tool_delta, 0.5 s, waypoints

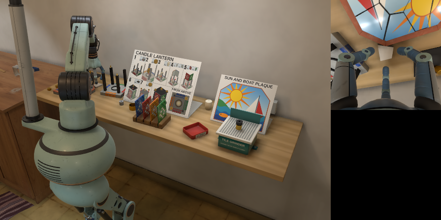R -453 801 1758, -1 100 0, -24 0 97, 59, tips 0 -38 147, 33 19 146, -32 19 146. Base. Camera 848, -1 51 86, 100 2 0

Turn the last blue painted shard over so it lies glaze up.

R497502514499499499501t500500500i500500501m499500501
